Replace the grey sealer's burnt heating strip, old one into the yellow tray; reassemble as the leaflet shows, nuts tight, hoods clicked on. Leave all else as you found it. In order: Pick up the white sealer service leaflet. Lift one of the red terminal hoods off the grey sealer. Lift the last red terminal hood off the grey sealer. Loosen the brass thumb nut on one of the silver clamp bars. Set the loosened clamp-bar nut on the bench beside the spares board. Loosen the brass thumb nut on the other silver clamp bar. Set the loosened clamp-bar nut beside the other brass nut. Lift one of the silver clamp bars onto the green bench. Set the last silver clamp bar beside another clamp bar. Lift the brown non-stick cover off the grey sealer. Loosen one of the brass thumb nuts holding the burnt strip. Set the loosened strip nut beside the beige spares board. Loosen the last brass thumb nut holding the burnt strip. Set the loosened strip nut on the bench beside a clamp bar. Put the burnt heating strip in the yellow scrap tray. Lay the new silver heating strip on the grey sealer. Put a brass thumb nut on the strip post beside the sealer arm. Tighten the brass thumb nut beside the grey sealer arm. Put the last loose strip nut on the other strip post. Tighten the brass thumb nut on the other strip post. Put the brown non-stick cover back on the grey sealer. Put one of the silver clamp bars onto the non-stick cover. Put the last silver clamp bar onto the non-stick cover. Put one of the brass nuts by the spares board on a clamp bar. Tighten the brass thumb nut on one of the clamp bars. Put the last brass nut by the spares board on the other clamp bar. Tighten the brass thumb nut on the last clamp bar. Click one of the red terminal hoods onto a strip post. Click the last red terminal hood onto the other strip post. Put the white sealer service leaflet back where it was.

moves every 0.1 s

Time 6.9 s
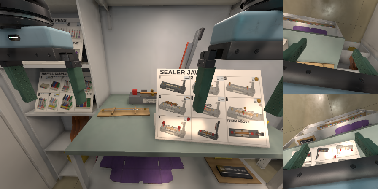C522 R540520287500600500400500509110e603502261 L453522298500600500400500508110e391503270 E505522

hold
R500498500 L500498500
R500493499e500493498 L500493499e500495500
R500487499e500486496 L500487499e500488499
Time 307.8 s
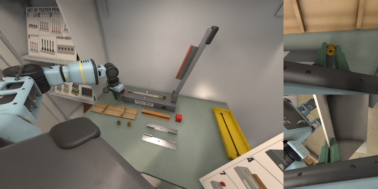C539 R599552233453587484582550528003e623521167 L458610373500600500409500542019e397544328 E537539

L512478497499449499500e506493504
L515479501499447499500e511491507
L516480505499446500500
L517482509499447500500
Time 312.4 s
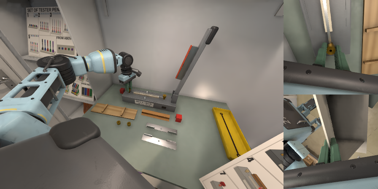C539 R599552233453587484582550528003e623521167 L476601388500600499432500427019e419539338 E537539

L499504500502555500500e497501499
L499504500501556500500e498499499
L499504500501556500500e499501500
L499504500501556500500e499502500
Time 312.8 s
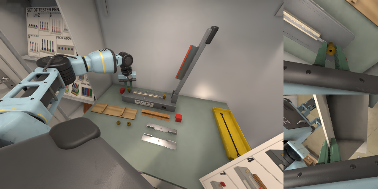C539 R599552233453587484582550528003e623521167 L476601388500600500400500501019e418539338 E537539

L499504500501556500500e498501499
L499504500501556500500
L499504500502556501500
L499503500502556501500
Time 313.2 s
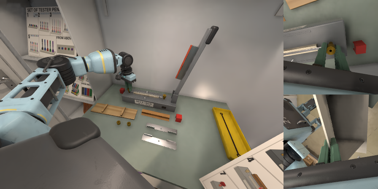C539 R599552233453587484582550528003e623521167 L476601388500600500433500574019e418540338 E537539

L499503500501556500500e499501500
L499503500501555501500
L499503500501556501500
L499503500501556501500
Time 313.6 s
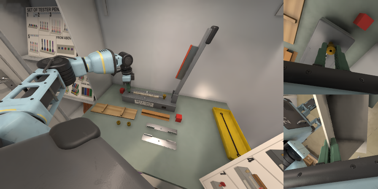C539 R599552233453587484582550528003e623521167 L476601388500600500509500600019e418540338 E537539

L499503500501556501500e499500499
L499503500502556500500
L499503500502556500500
L499503500502556500500e499500500
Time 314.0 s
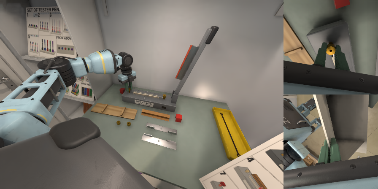C539 R599552233453587484582550528003e623521167 L476601388500600499580500561019e418541338 E537539

L499503500502556500500
L499503500502555500500
L499503500502552500500
L499503500501545500500e498499499
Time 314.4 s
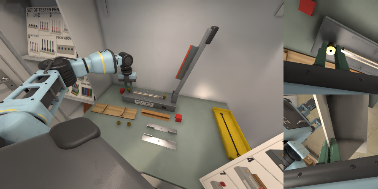C539 R599552233453587484582550528003e623521167 L476601388500600500599500485019e418542338 E537539

L499503500501527500500
L499503500500510500500
hold
hold
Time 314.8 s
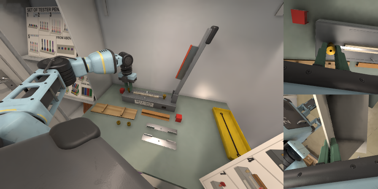C539 R599552233453587484582550528003e623521167 L476601388500600500592500461019e418541338 E537539

L499503500500500500510
hold
hold
hold
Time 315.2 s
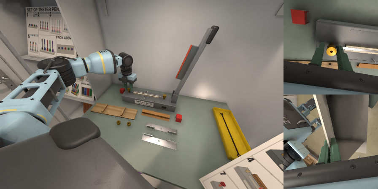C539 R599552233453587484582550528003e623521167 L476602388500600500592500461029e418541338 E537539

L500499499500497500500
L500499500500481500500
L500500500499464500500
L500501500499452499500
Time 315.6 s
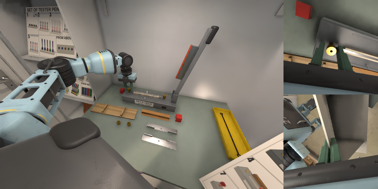C539 R599552233453587484582550528003e623521167 L476602388500600500599500488029e418541338 E537539

L500500500499447499500e501498501
L500500500499446500500
L500499500499445500500
L500500500499445500500e499498499
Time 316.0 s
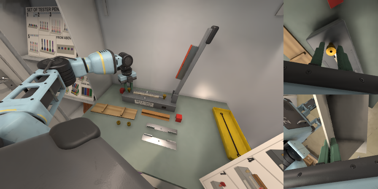C539 R599552233453587484582550528003e623521167 L476601388500600500577500564029e418541338 E537539

L500500500499445500500
L500500500499445500500
L500500500499445500500
L500500500499445499500e500497500
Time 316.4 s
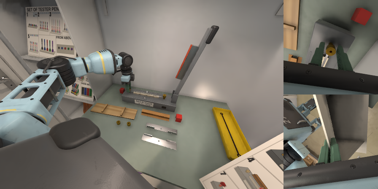C539 R599551233453587484582550528003e623520167 L476601388500600500505500600029e418541338 E537539

L500500500499445499500
L500500500499445500500
L499501500499445500500
L500500500499445500500e501496500
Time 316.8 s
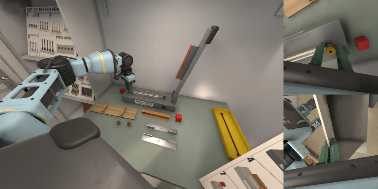C539 R599552233453587484582550528003e623521167 L476601388500600500430500572029e418540338 E537539

L500500500499445500500
L500499500500445499500
L499501499499445499500
L500500500499445499500e500498500
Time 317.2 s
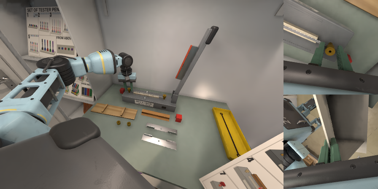C539 R599552233453587484582550528003e623521167 L476602388500600500400500496029e418540338 E537539

L500500500499445500500
L500499500499445500500
L500500500499445499500
L500501500499445499500e500497500
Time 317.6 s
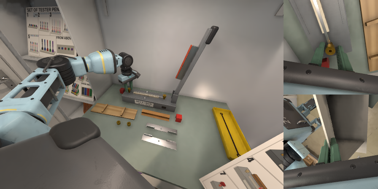C539 R599552233453587484582550528003e623521167 L476602388500600500434500425029e418540338 E537539

L500500500499445500500
L500499500499449500500
L500500500500456500500
L499501500500474500500
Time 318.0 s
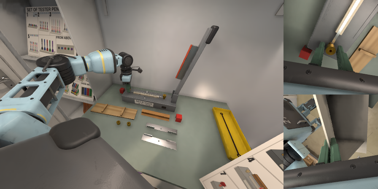C539 R599551233453587484582550528003e623520167 L476601388500600500504500400029e418539338 E537539

L500500500500491500500
hold
L500500500500500500471
hold
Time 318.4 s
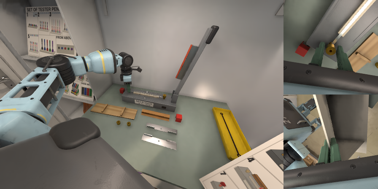C539 R599551233453587484582550528003e623520167 L476601388500600500512500401022e418539338 E537539

hold
hold
L500500500500503500500
L500500500500519500500e501496500
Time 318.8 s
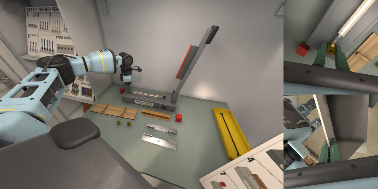C539 R599551233453587484582550528003e623520167 L476601388500600500511500401020e418539338 E537539

L500500500500537500500
L500500500501548500500
L500500500501552500500
L500500500501555500500
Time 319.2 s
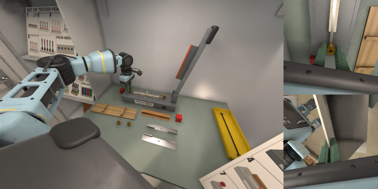C539 R599552233453587484582550528003e623521167 L476602388500600500448500415020e418539338 E537539

L500500499501556500500e500498500
L500500499502555500500
L500500499502555500500
L499500499501555500500
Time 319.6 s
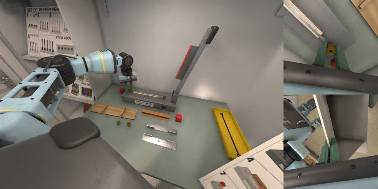C539 R599552233453587484582550528003e623521167 L476602388500600501402500480020e418540338 E537539

L499500499500556500500e500499500
L499500499501555500500
L499500499501555500500
L499500499501555501500
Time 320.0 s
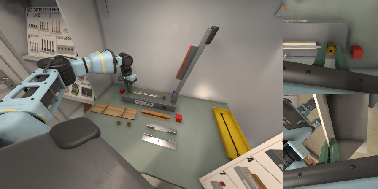C539 R599552233453587484582550528003e623521167 L476602388501600500420500560020e418540338 E537539

L499500499501555501500e501500501
L498500499501555501500
L498500499501555501500
L498500500501555501500e499498499
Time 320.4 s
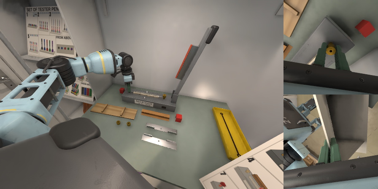C539 R599551233453587484582550528003e622520167 L476601388500600500489500599020e418541338 E537539

L498500500501556501500
L498500500502555501500
L498500500502554500500
L499500500501555500500e498501499
